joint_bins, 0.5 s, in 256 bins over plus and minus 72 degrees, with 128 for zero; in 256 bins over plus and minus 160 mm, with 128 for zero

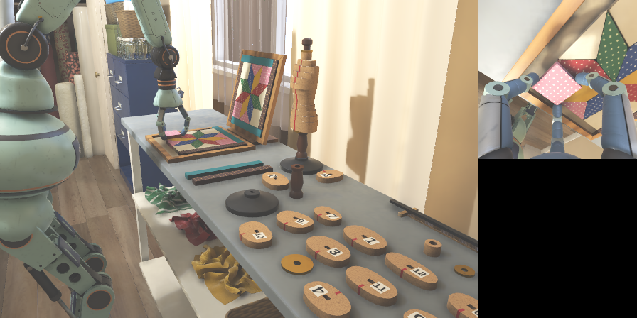R joints -5 31 125 -2 17 82, 373 37 34, 0 0 -100, 25 -97 0, 67, tips 0 -41 146, 35 21 147, -36 21 147. Torso joints 286. Base. Camera 22 -1235 394, 41 85 -33, 90 -43 -1

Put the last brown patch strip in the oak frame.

128 128 128 128 128 128 137 128 125 128 131 129 128 125 129 128 128 128 128 128
